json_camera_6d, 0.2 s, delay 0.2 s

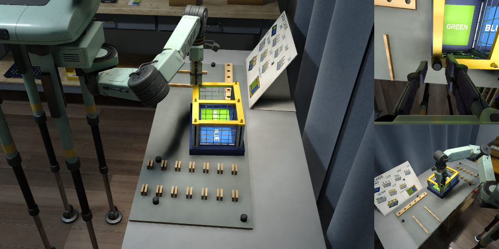R 34 -182 1465, 2 78 62, 1 62 -78, 35. Base. Camera 1767, 0 -78 -62
{"arm": {"position": [0.034, -0.182, 1.465], "rotation": [1.000, -0.015, -0.006, 0.005, 0.625, -0.781], "gripper": 0.035}, "base": [0.000, 0.000, 0.000]}

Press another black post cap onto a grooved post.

{"arm": {"position": [0.034, -0.189, 1.460], "rotation": [1.000, -0.014, -0.004, 0.006, 0.623, -0.782], "gripper": 0.035}, "base": [0.000, 0.000, 0.000]}
